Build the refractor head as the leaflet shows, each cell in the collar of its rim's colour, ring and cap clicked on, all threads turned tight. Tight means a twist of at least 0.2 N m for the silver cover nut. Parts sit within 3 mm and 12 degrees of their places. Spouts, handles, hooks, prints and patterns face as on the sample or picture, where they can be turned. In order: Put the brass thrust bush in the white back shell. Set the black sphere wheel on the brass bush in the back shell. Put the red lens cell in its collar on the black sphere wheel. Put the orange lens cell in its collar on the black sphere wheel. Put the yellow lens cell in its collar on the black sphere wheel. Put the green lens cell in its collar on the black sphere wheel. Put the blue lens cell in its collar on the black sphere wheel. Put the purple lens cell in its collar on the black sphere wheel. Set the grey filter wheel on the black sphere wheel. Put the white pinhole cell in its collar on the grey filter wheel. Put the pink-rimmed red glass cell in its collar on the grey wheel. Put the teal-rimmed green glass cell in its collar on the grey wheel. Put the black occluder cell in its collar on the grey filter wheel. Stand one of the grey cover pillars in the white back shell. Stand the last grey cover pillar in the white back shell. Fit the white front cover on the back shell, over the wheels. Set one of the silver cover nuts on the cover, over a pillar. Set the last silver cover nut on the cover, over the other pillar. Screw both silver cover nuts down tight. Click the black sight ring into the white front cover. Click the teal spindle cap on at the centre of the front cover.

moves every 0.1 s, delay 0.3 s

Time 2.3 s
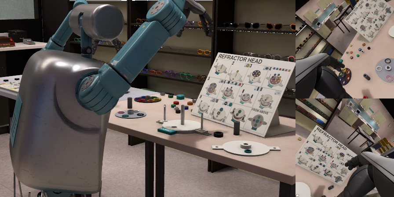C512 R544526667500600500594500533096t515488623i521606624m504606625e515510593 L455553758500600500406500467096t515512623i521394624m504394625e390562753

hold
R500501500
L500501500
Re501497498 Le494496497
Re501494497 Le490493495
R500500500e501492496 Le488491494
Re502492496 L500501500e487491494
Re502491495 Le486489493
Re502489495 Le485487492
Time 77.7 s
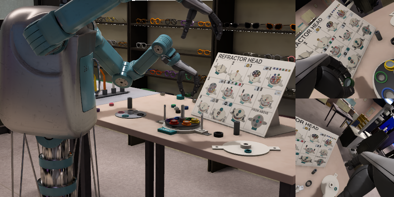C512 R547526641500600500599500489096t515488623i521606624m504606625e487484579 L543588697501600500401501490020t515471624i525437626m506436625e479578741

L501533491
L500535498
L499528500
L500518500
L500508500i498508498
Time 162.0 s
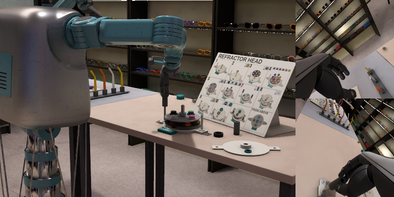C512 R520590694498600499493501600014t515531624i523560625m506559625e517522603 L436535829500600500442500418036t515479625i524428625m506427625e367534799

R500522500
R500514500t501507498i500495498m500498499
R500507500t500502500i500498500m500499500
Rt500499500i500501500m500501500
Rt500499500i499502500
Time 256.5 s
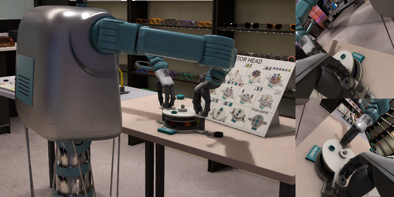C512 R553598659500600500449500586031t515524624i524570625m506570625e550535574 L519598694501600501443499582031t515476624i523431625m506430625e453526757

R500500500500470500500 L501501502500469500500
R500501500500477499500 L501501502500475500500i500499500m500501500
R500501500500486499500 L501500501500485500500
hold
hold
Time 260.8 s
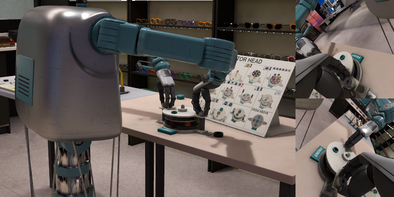C512 R552598659501600500456501590016t509531624i523560624m505563625e550535571 L520598694501600500459500591033t515478624i524430625m506430625e454534755

R500500500500507500500
R500500500500507500500t515533485
R500500500500498500500
Li501500501
hold
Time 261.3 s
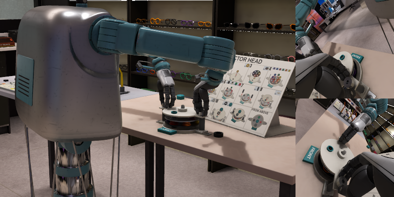C512 R552598659501600500470501595015t508531623i524560624m504563625e549534568 L520598694501600500459500591032t515477624i524430625m506430625e454534755

hold
Rt515533486i497485495m501483492
Rt511522492i498490497m501489495 Li500499500
Rt503505499i500498499m500497499
R500500500t500499500i500501500m499500500
Rt500499500i500502500m499501500
R501500500t500499500i500502500m499502500
Rt501499500i500503500m500502500
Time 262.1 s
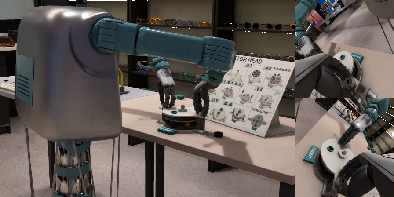C512 R552598659501600500466500594018t509529624i524561625m505564625e549534569 L520598694501600500459500591032t515477624i524430626m506430625e454534755

Rt502493500i500507500m500507500 Li500499500
Rt504494500i499509500m501505500
Rt504496500i500506500m502503500
R500498500t504500501i500502501 L500498500
R500491500 L500491500
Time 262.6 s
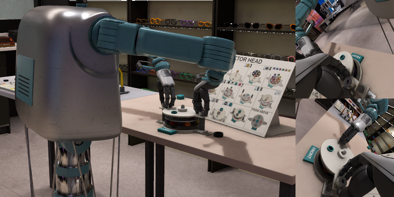C512 R552598659501600500466500594028t510525624i524567625m504569625e549534569 L519598694501600500459500591032t515477624i524430626m506430625e454534755

R500483500 L500482500
R500478500t501500500i500499500 L500477500i500501500
R500478500 L500477500
R500483500500500501500 L501482500
R500490500 L500489500
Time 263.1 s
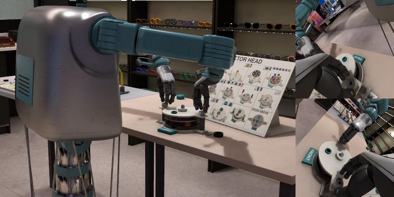C512 R552591659501600500466500594032t515523625i524571626m506570625e549532568 L519592694501600500459500591032t515477624i524429626m506430625e453531756

R500495500
L500499500
R500500500
hold
B500500498
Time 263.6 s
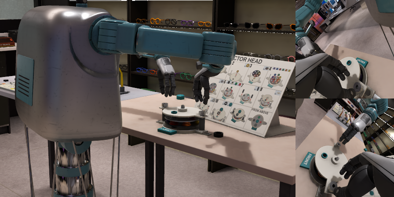C512 R552586659500600500466500594032t515523625i524570626m506570625e549530568 L519586694501600500459500591032t515477624i524430626m506430625e453529756

B499502489
B498505474
B497509459
B496511446
L500500500 B495513437
B495514432
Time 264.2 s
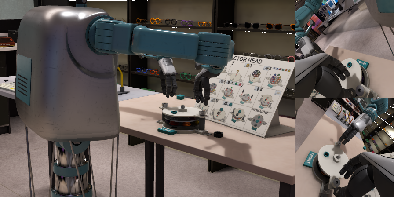C512 R552586652500600500473500596032t515523625i524570626m506570625e543530561 L522586689501600500465500594032t515477624i524430626m506430625e460529756

B495514432
B495513435
B496512443
B497509454
B497506468
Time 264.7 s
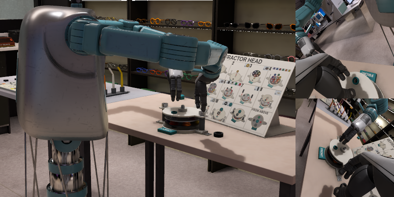C512 R547586627500600500498500600032t515523625i524570626m506570625e515530541 L527586671500600500490500599032t515477624i524430626m506430625e484529751

B498503484
hold
hold
hold
hold
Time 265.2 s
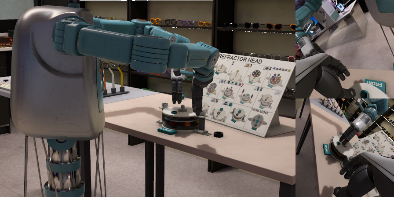C512 R543586617500600500508500600032t515523625i524570626m506570625e503530535 L528586662501600500500500600032t515477624i524430626m506430625e494529747

hold
hold
L502500500t500501500i500499500m501499500
L509500497500497500500t500506500i500494500m501493500
L519501493500493500500
L533502488500488500500m500495500
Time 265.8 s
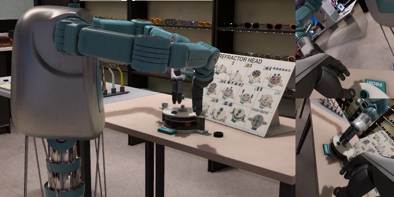C512 R543586618500600500508500600032t515523625i524570626m506570625e503530535 L528586663501600500500500600032t515477624i524430626m506430625e494529747

L543503485500485500500
L548504484500483500500e516500470
L550505483500483500500e516500465
L548505484500483499500e514501465
L542506486500485499500e511503466
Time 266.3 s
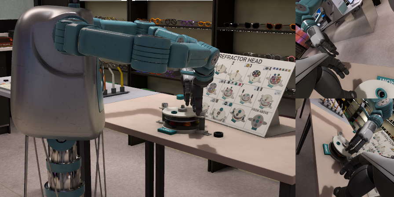C512 R543586618500600500508500600032t515523625i524570626m506570625e503530535 L544587657500600500482500598044t515482624i524424626m507424625e500530736

L532513490500489499500
L521521493500492499500
L510529496
L503530499
L501524500
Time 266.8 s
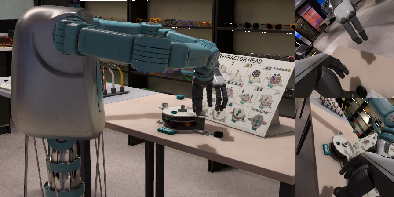C512 R543586618500600500508500600032t515523625i524570626m506570625e503530535 L565592650500600500457500590044t515483624i524424626m507423625e505533719

L500515500
L500507500
hold
hold
L500508501
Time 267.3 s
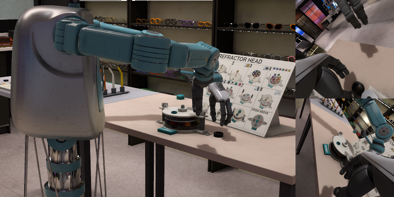C512 R543586618500600500508500600032t515523625i524570626m506570625e503530535 L566604649500600500455500590044t515483624i524424626m507423625e504540716

L500516502
L500520501
L500520500t500497500i500503500m500503500
L500517500t500495500i500506500m500505500
L500510500
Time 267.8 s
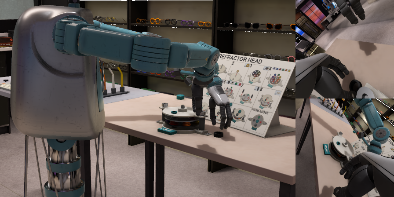C512 R543586618500600500508500600032t515523625i524570626m506570625e503530535 L566609650500600500455500590044t515483624i524424626m507423625e504543715

L500505500t500496500i500506500m500505500
Lt500497500i500506500m500505500
L500500500t500497500i500506500m500505500
Lt500502500i500501499m500505500
Lm500505500
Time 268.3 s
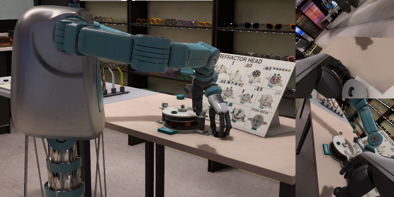C512 R543586618500600500508500600032t515523625i524570626m506570625e503530535 L566615650500600500455500590034t515478624i524430626m507429625e503546713

Lt500497500i499503500m500501500
Lt501490499i499506500m500501499
hold
hold
Lt501491498i499506498m500503499
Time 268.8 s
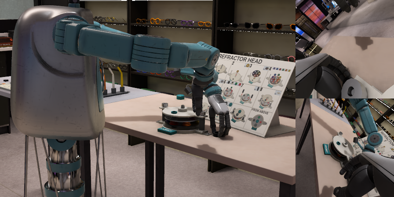C512 R543586618500600500508500600032t515523625i524570626m506570625e503530535 L566615650500600500455500590030t515479624i524434626m507434626e503546713

hold
Lt501491498
Lt501490498
hold
Li499507498m500504499
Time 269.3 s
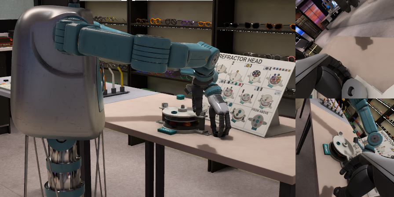C512 R543586618500600500508500600032t515523625i524570626m506570625e503530535 L566615650500600500455500590028t515477624i524434626m507434625e503546713

L500498500
L500490500t501489498e503491504
L500479500e504484508
L500466500e504478511
L500457500e503474512
L498457501t501488497i499507498e502474512
L495463503e500477514
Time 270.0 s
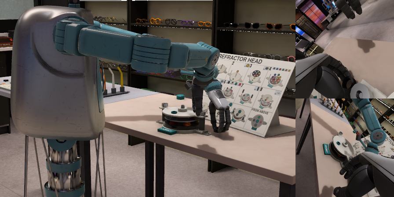C512 R543586618500600500508500600032t515523625i524570626m506570625e503530535 L566607650500600500455500589028t515477624i524434625m507434625e504540716

L485473507m499504498e497481522
L473484512i499508498e492484532
L462490517t501487497e487485540
L455493521e483485542
L452496522499500501500e480487541
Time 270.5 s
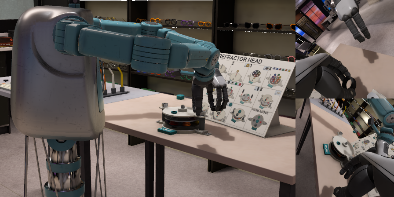C512 R543586618500600500508500600032t515523625i524570626m506570625e503530535 L560589653501600500455500589028t515477624i524434625m506434625e503529727

L452497522
L455499520
L461501517
L471509513
L481516509
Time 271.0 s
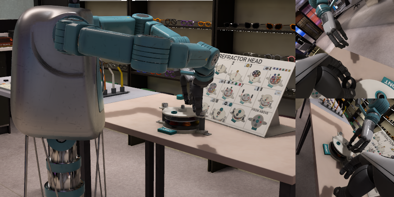C512 R543586618500600500508500600032t515523625i524570626m506570625e503530535 L536587664501600499455501589027t515477624i524434625m506434625e493522748

L490517504
L497513501
L500507500
hold
L500500500
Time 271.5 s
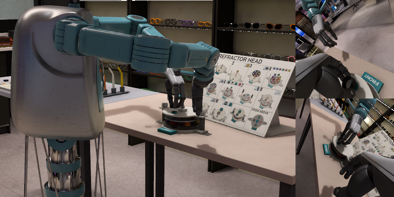C512 R543586618500600500508500600032t515523625i524570626m506570625e503530535 L527593668500600499455501589027t515477624i524434625m506434625e488526754

hold
L500500500
L500504499
L500508499501500500500e503500497
L500508499
L500506500t500491498i499506498m500503499
Lt500497500i500502500m500501500
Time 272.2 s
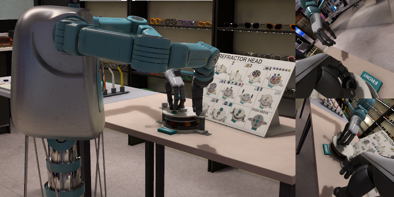C512 R543586618500600500508500600032t515523625i524570626m506570625e503530535 L527595668500600500455500589027t515477624i524434625m506434625e489526753

Lt500501500i500499500m500499500
L500500500i500499500m500499500
Lt500502500i500498500m500498500
Lt500502500i500498500m500498500
Lt500506500i500493500m500494500
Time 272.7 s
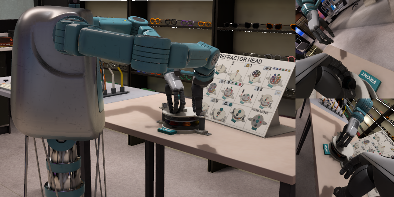C512 R543586618500600500508500600032t515523625i524570626m506570625e503530535 L527597668500600500455500589030t514478624i524433626m506432625e489527753

Lt501505500i500492500m500493500
Lt501503500
hold
hold
hold
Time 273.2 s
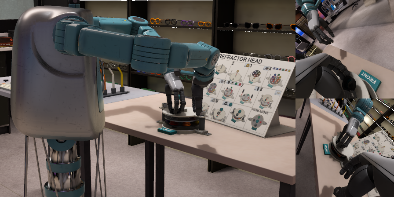C512 R543586618500600500508500600032t515523625i524570626m506570625e503530535 L527597668500600500455500589042t515483624i525425626m506426625e489527753

hold
L500496501
L500493501
L500492501
L500494502
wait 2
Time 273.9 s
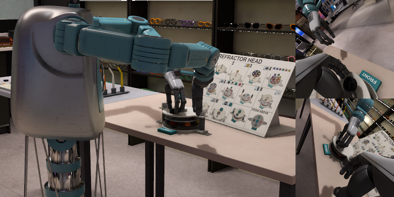C512 R543586618500600500508500600032t515523625i524570626m506570625e503530535 L527595668500600500455500589044t515483624i525424626m506424625e489526753

hold
Lt500494500i499507499m500505500
Lt500488500i499513499m500511500
Lt500488500i499513500m500512500
Lt500489500i500510500m500511500
Lt500495500i500504500m500505500
